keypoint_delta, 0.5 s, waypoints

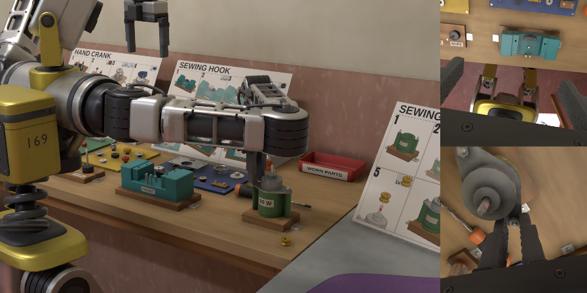R 83 506 1331, 0 100 0, -80 0 -59, 15. L -183 240 1525, 0 100 0, 75 0 -66, 110. Base. Camera 608, 0 31 95, 100 0 0

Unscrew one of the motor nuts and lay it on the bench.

R500502499486501492511500510 L500501500 B500500500
